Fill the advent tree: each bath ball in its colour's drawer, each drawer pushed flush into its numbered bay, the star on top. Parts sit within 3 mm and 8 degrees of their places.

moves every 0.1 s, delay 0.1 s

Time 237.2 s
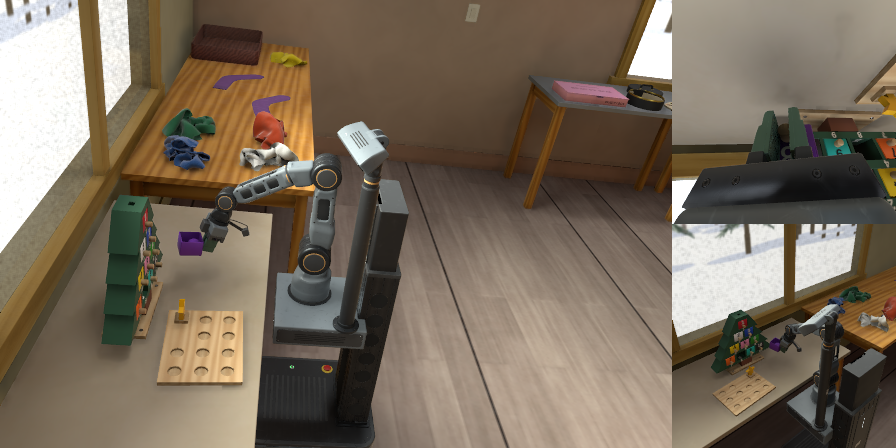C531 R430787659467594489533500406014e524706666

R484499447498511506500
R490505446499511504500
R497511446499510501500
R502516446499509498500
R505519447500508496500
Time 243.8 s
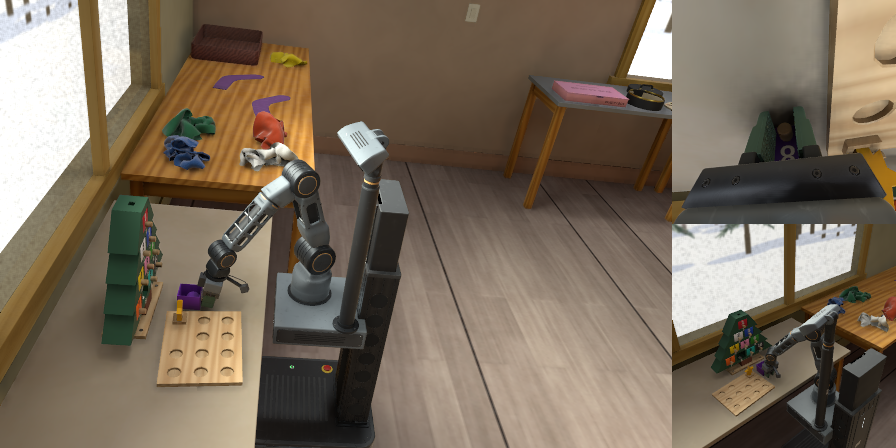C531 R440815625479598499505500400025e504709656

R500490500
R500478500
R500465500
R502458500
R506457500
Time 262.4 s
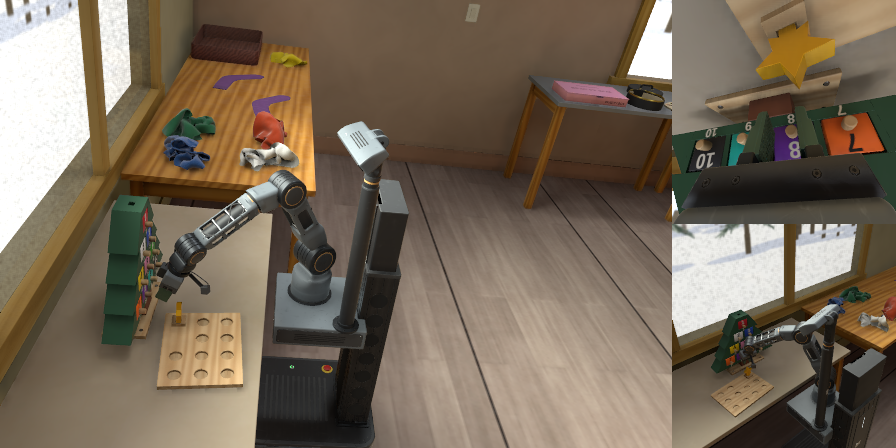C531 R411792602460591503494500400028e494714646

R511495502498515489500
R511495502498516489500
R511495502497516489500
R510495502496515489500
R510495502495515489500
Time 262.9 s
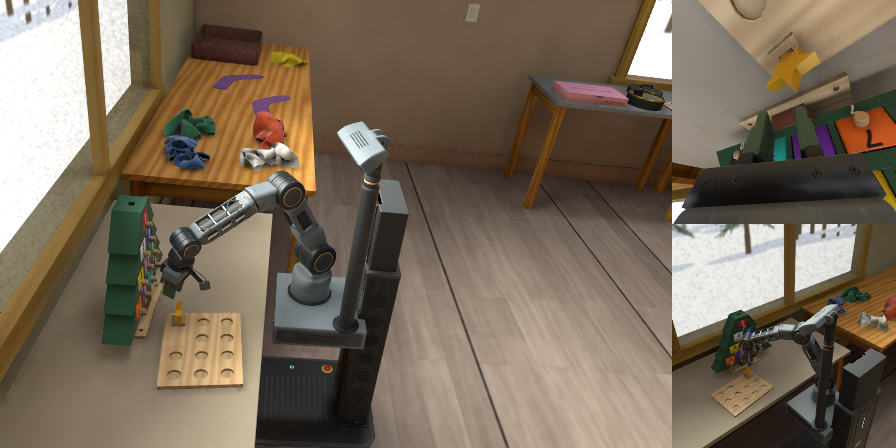C531 R417790603480598507467500406028e493715645

R510495501495515489500
R510495501494516490500
R509495501494516491500
R509495502493515491500
R508495502493515491500
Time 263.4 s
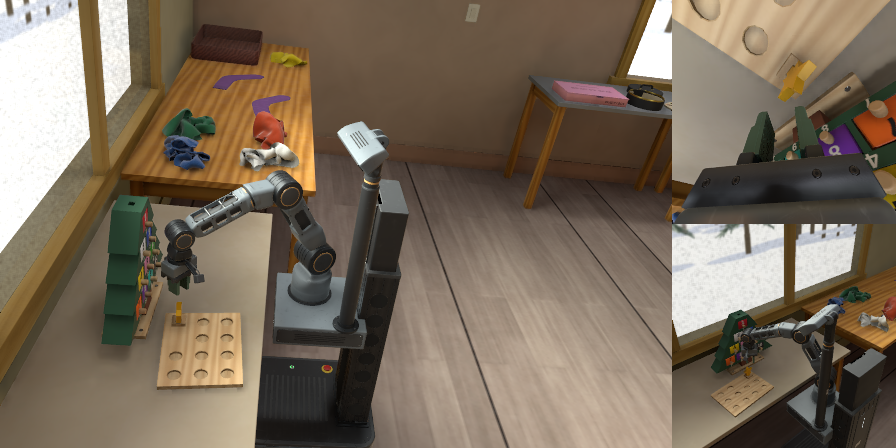C531 R422787604499600500442500418028e492715646

R508496503492515491500
R507496503492515492500
R504498505491516493500
R502501506491516493500
R500504505491515493500
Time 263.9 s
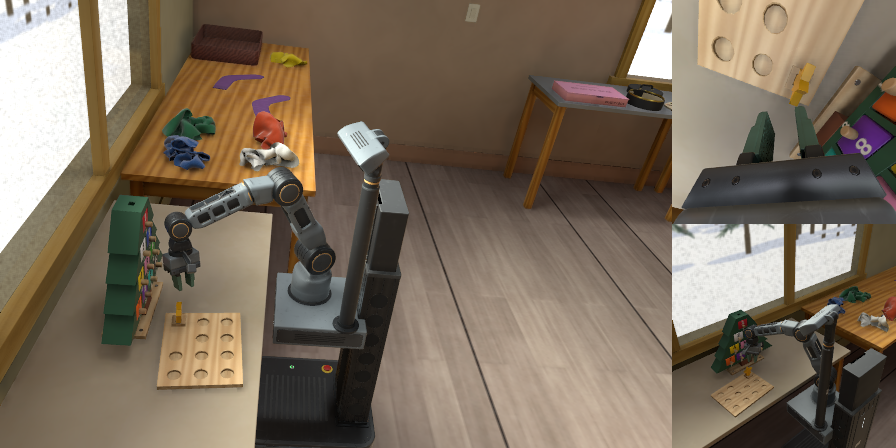C531 R425785606512598484422500438028e492714650

R499505504491515494500
R499507502490516495500
R499507501489516495500
R499508501489515496500
R498509501490515497500
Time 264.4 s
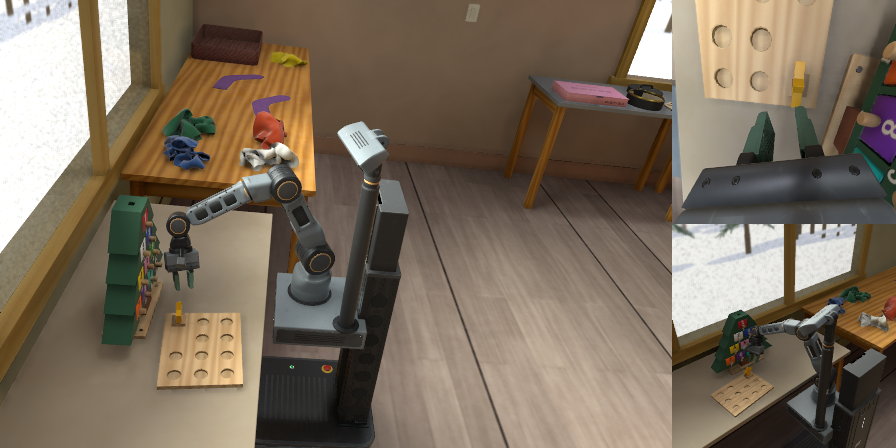C531 R425788607516592463408500462028e491714653

R498509501490515497500
R498508500490515498500
R498507500491512499500
R499505500494508499500
R499503500497504499500
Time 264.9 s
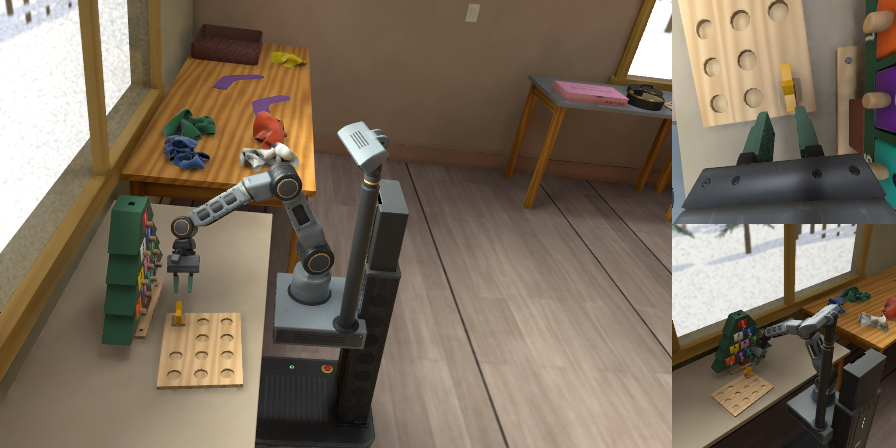C531 R424793607508583445401500485028e492713656

R500501500499502500500
hold
hold
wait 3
R498499495499498500500
R496499491499497500500
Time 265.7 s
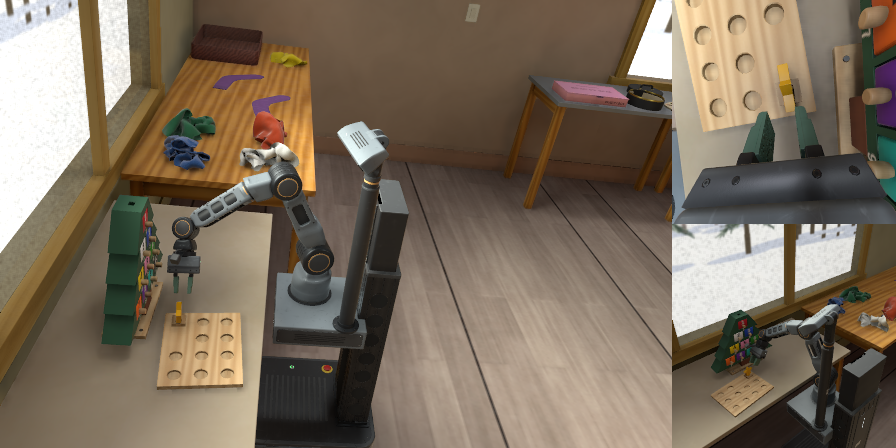C531 R424793607507582443401500488028e492713657

R495499490500497500500
R496499492500498500500
R497498495
R499500498500499500500
hold
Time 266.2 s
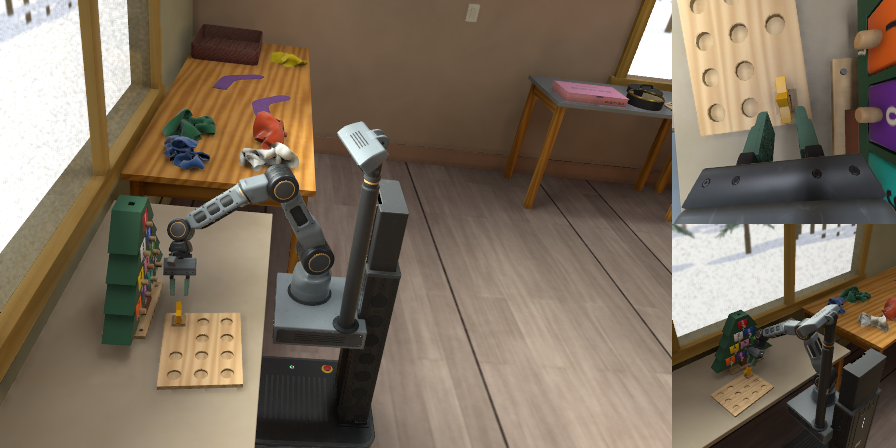C531 R422792603509582443401500484028e489715655

R500500500
hold
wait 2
R501507495
R502515490
R502520486
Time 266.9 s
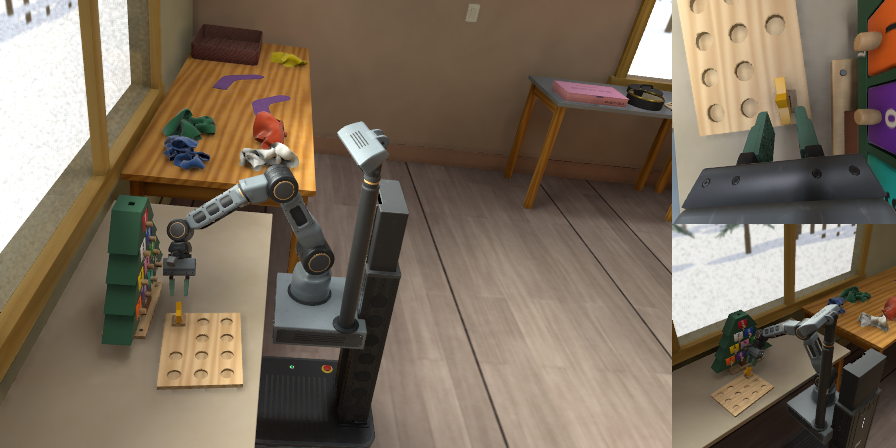C531 R422793602510582443401500483028e489715654

R502521486
R502519487
R501515489
R501509494
hold
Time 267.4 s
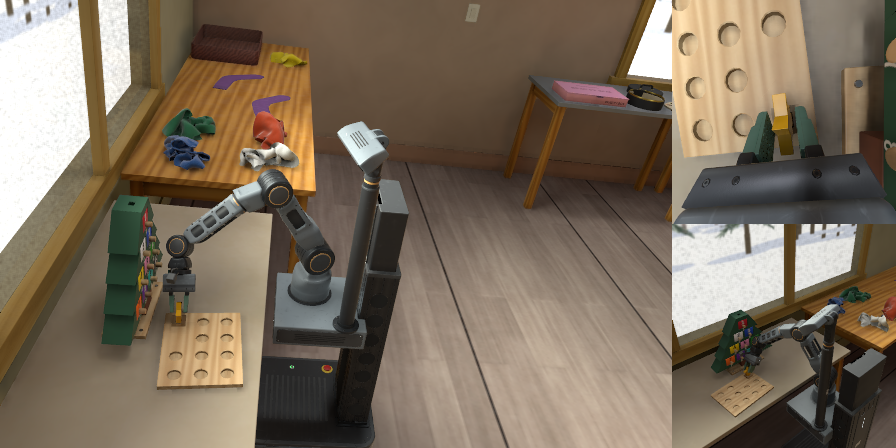C531 R423803596510582443401500483028e485718650

hold
R500499500500501500471
R500500500
hold
hold
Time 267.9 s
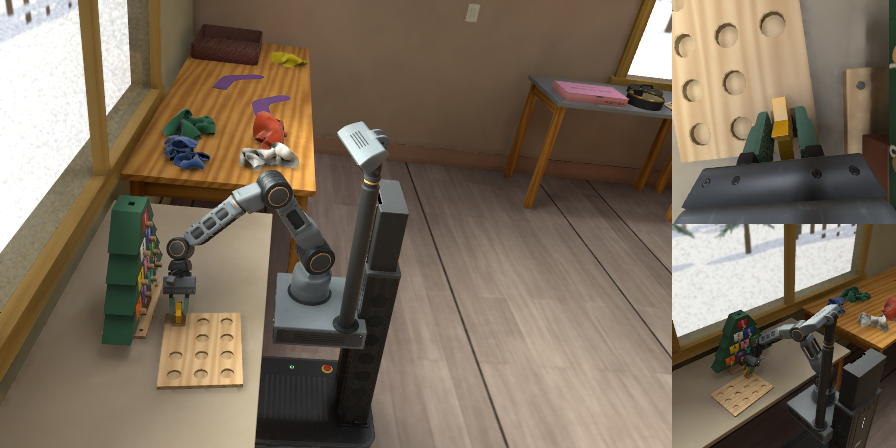C531 R423804595509582443401500484028e485718650

hold
hold
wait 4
R500499500
R500495500e500495500
R500489500e499489500
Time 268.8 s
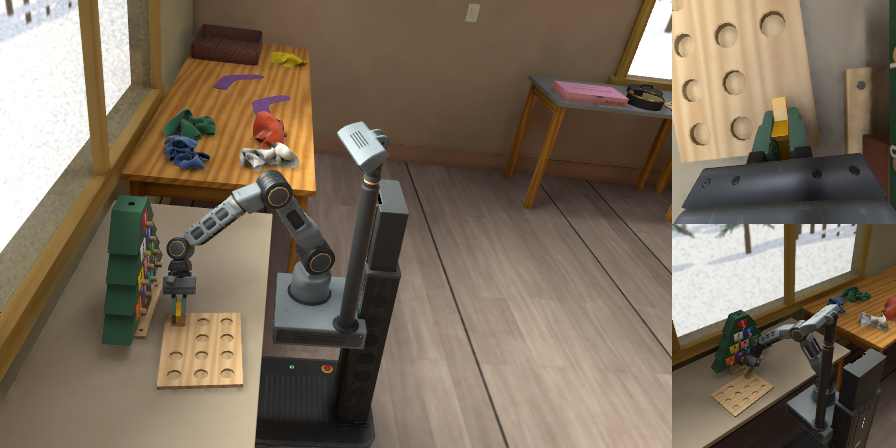C531 R423804595509582443401500484014e484718650

R500483500e499483500
R500478500e500479500
R500474500e501477501
R500472500e502476501
R500476500e501478501
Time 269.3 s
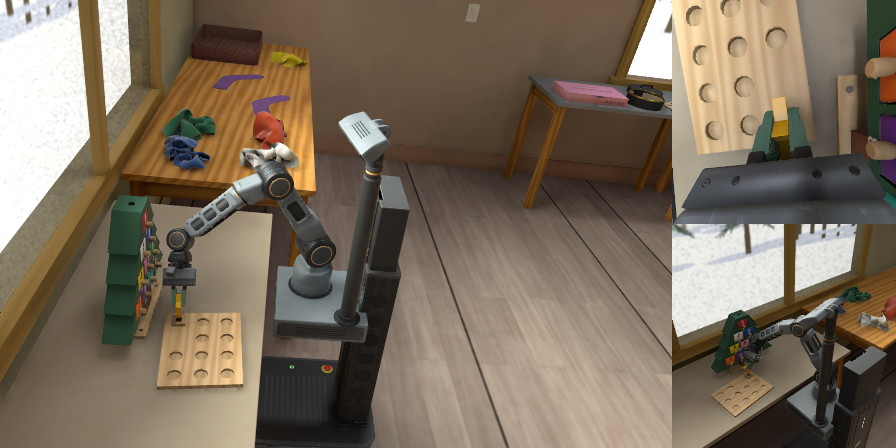C531 R423794595509582443401500484014e485709650

R500478500e500479500
R500479500e500479500
R500480500e499479500
R500479500e499478500
R500478501e499478500
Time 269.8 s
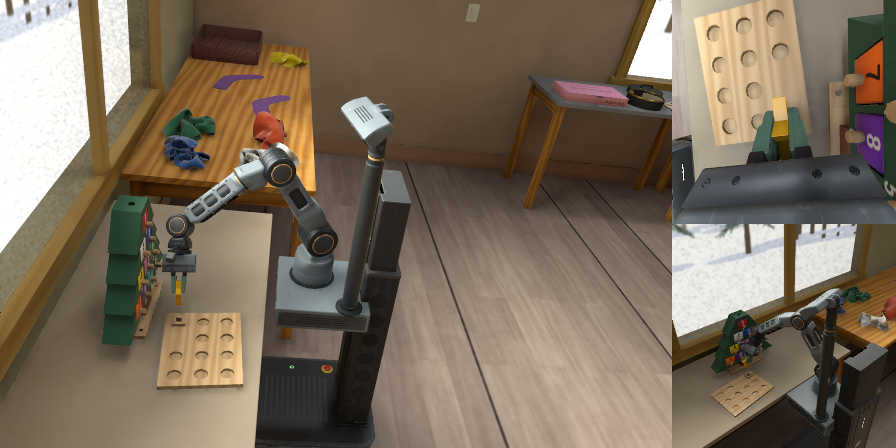C531 R423782595509582443401500484014e485698650

R500477501e500478500
R500478500e500479500
R500480500e499480500
R500480500e499480500
R500479500e500479500
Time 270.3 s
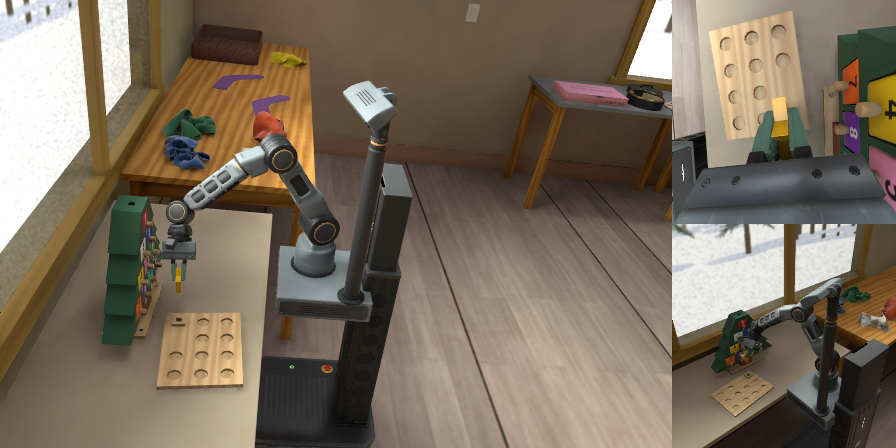C531 R423771595509582443401500484014e485686650

R500479500e500479500
R500480500e499479500
R500479500e499478500
R500479500e499478500
R500483500e498480499
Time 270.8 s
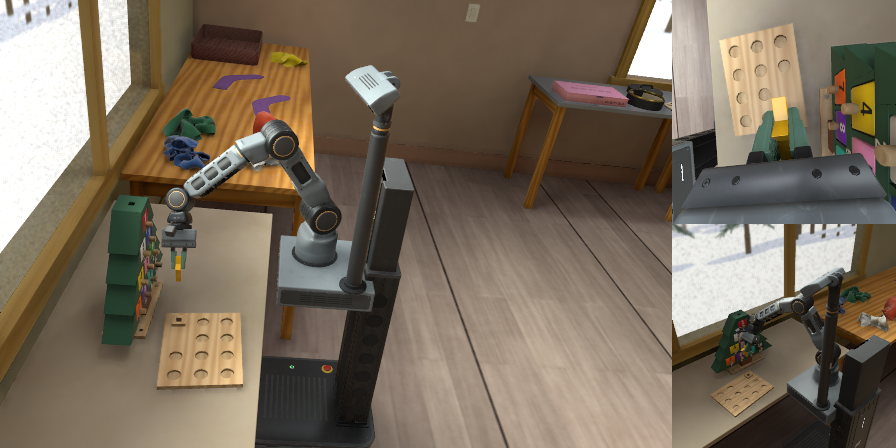C531 R423760595509582443401500484014e485675650

R500489500e497485499
R500495500
hold
hold
hold
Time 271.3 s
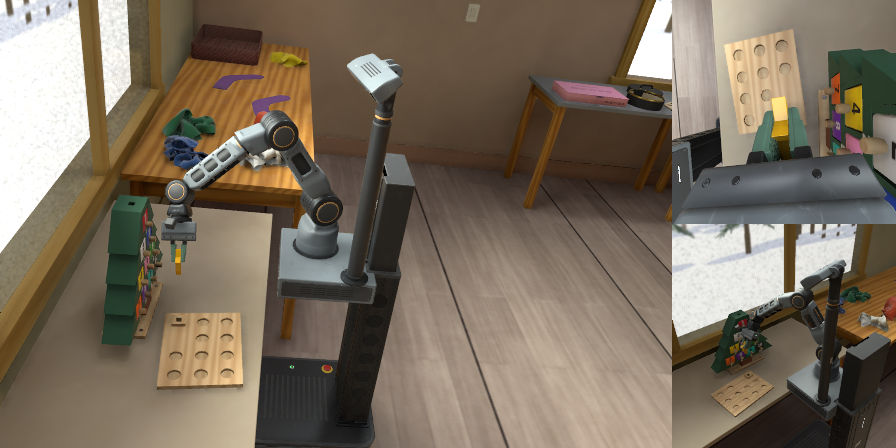C531 R423755595509582443401500484014e484669650

hold
R500489500
R500476500
R499462501
R498454502
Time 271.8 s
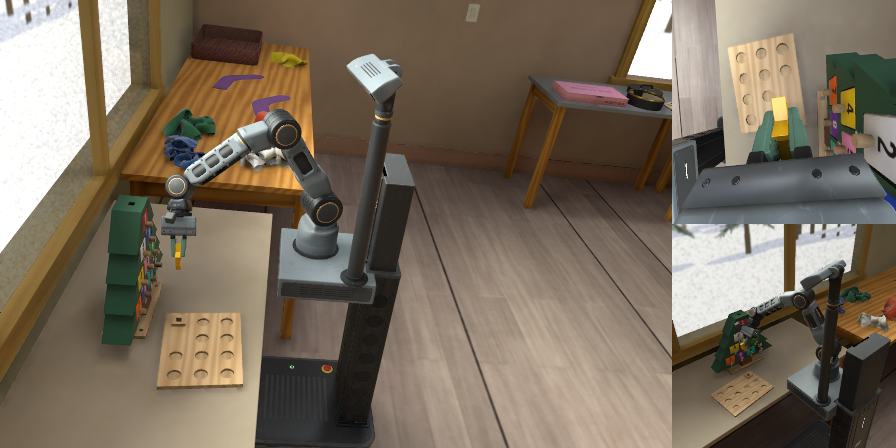C531 R423749595509582443401500484014e486668651

R494450503
R492450505499501500500
R487452508499502500500
R482454511500502500500
R476457513500503500500
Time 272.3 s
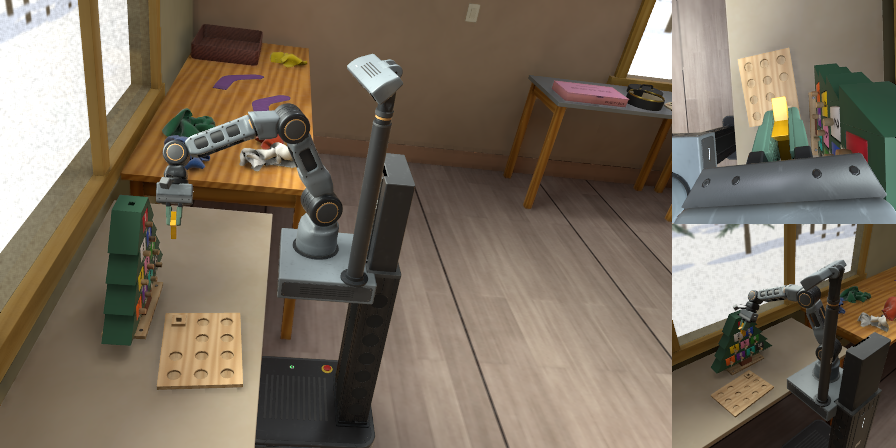C531 R419723598508582443401500486014e492664654

R472461513500503500500
R466466515500503500500
R461472516500503500500
R456482516499503500500
R456490515499503500500
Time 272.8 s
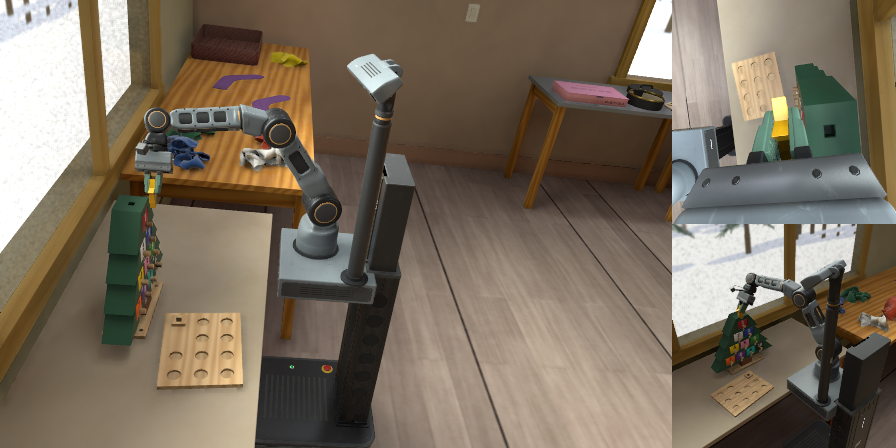C531 R402705605505582443400500491014e483669655

R465497511
R475501508500502500500
R486502504
R494501502
R498500500
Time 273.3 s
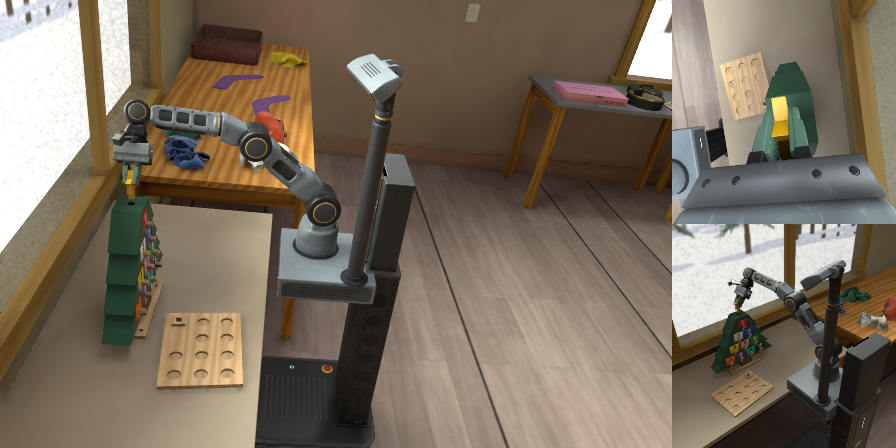C531 R388704609504582443400500494014e467682654

hold
hold
hold
hold
R500505499501500501500
R500509498
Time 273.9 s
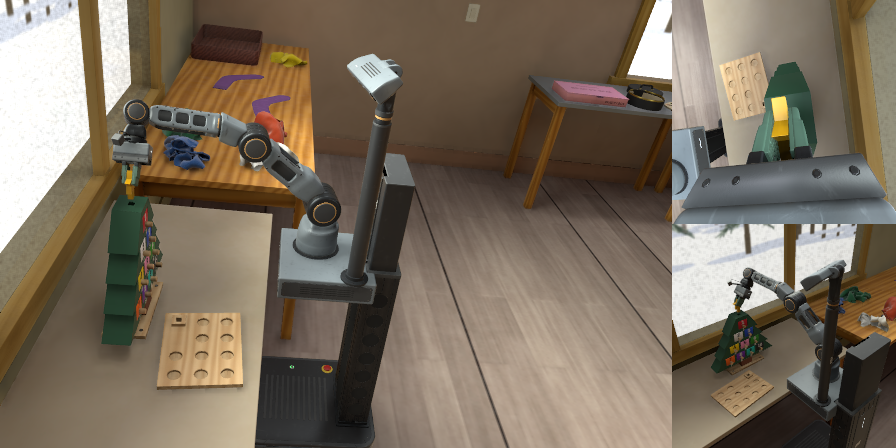C531 R388704609503582443400500494014e466683654

R501510498
R500508499
R500507502
R500507503
R500507503
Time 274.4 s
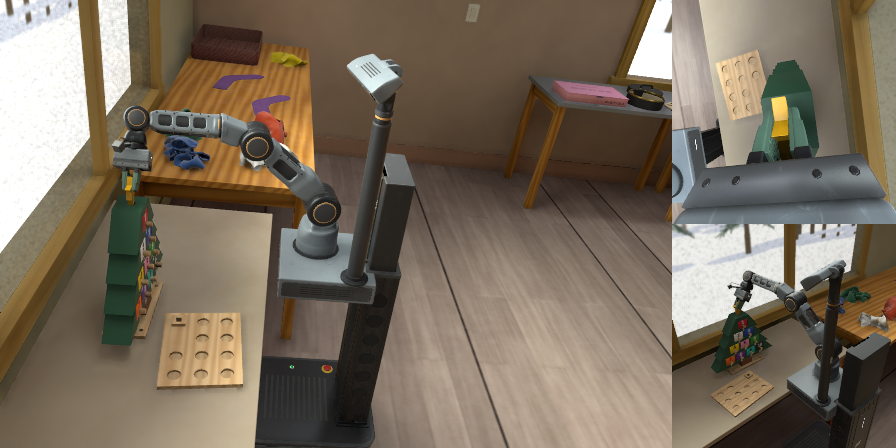C531 R388709609503582443400499494014e468681654

R500507501
hold
R499503500
hold
hold
R500509499
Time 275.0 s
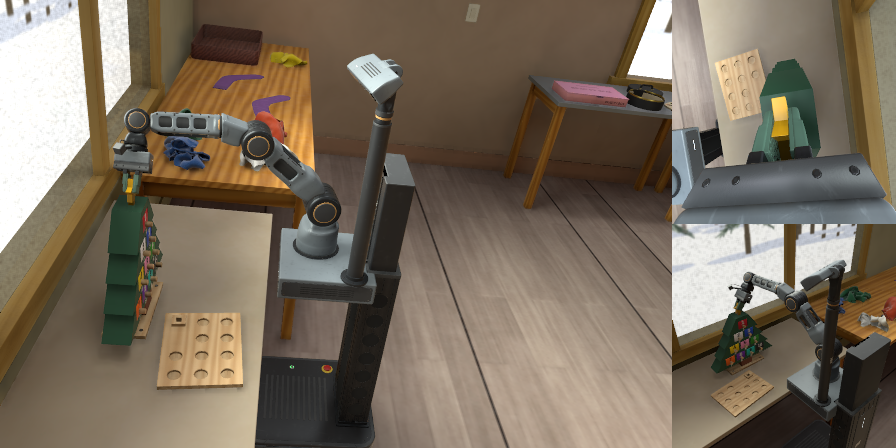C531 R388710609503582443400499494014e468681654

R500516499
R500516498501500500500
R500511498
R500511498
R499512498
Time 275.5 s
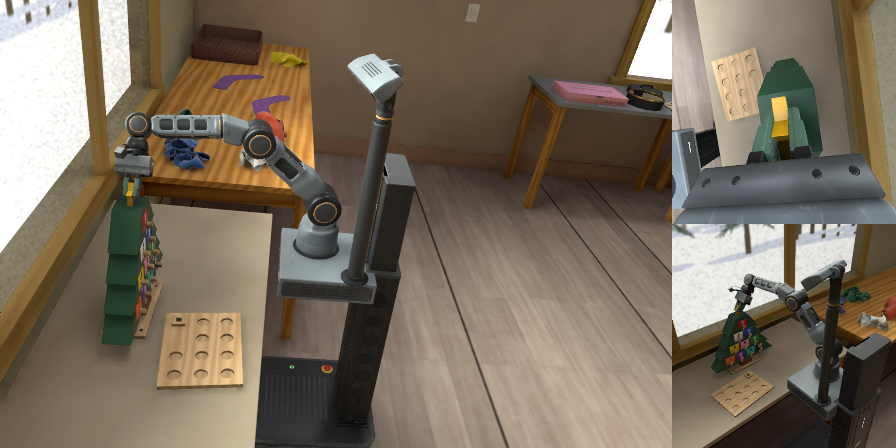C531 R388713609501582443400498495014e469680654

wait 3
R499512497
hold
hold
R499507499
R500503500
R500500500
R500499501
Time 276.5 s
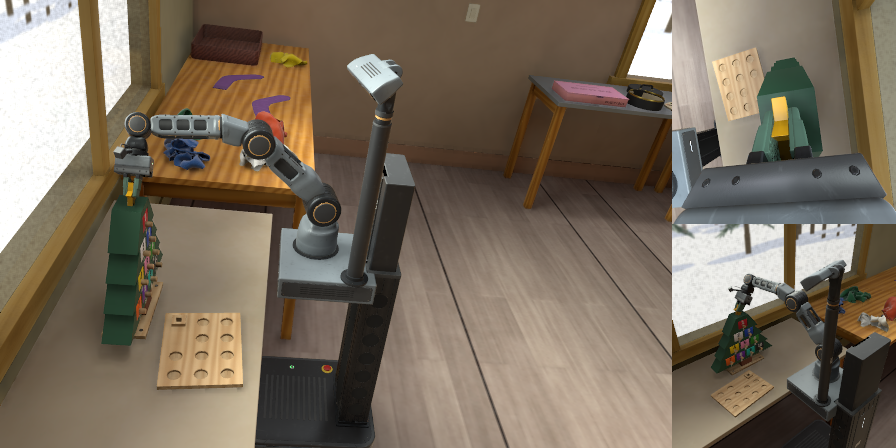C531 R388713609502582443400499494014e469680654

R500498501
hold
hold
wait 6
R500502500
R500504500
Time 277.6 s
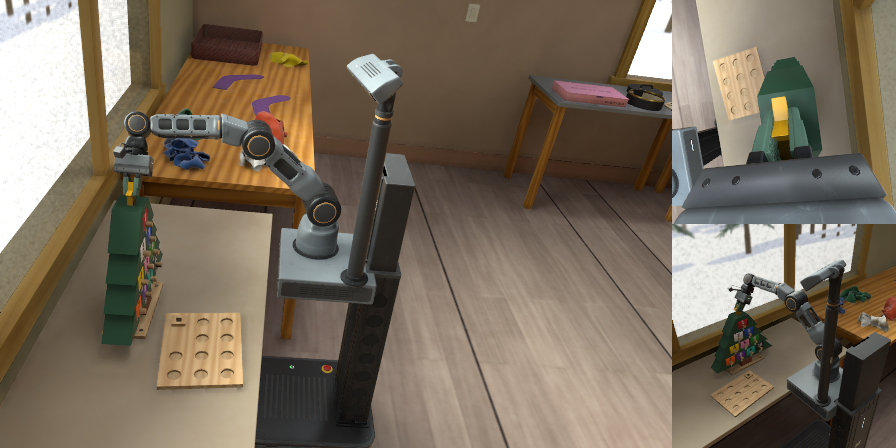C531 R388713609503582443400499494014e469680654

R500503500
R500501501500500500513
hold
hold
hold
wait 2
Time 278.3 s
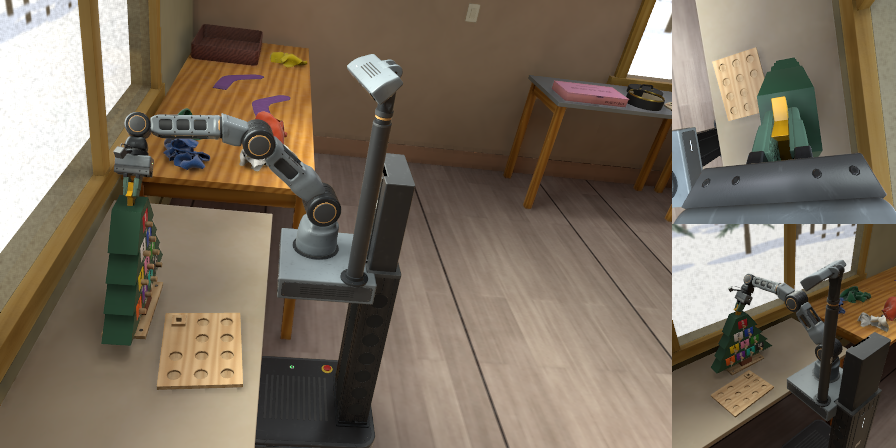C531 R388713609502582443400499494014e469680655

hold
hold
R500498500
R500489500
R500479500
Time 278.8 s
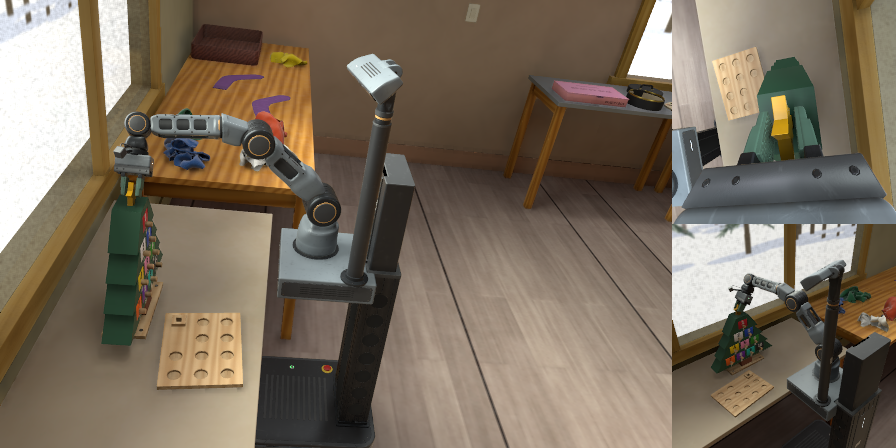C531 R388713609502582443400499494027e469680655

R500469500
R502465499500500499523
R511473500
R522485500500500500500
R535492501
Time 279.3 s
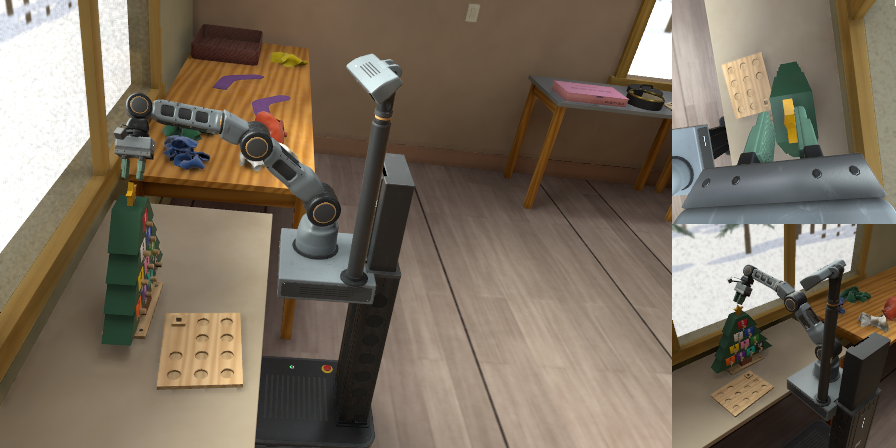C531 R390699609503582444400500494027e468681654

R542496501
R536498501
R525499500
R512500500
R505500500
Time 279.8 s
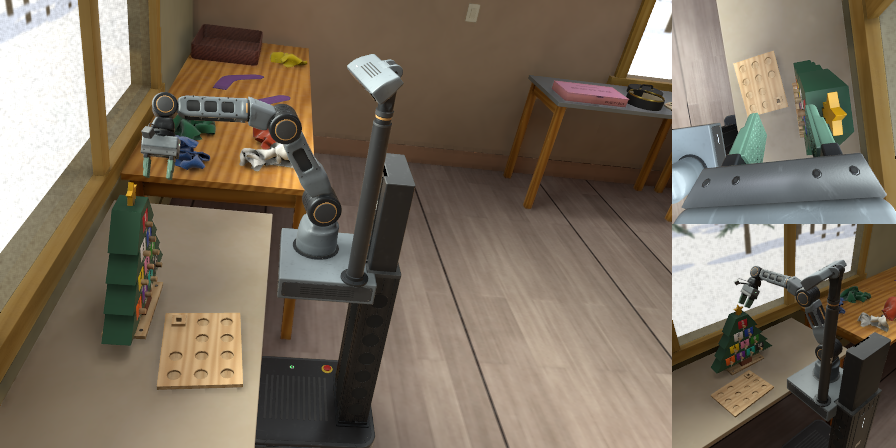C531 R407697610502582443400499495050e487666657

hold
hold
R500500500
hold
hold
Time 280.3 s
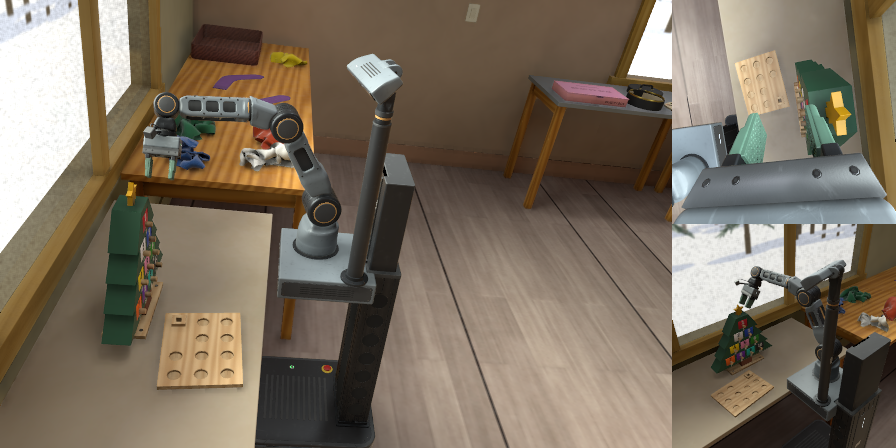C531 R408697610503582443400499494050e488666658

hold
hold
hold
hold
hold
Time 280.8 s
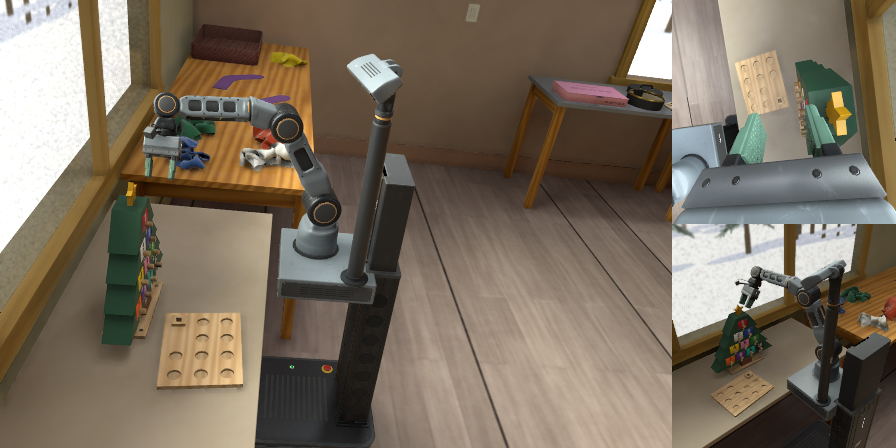C531 R408697610503582443400499494050e488666658

done
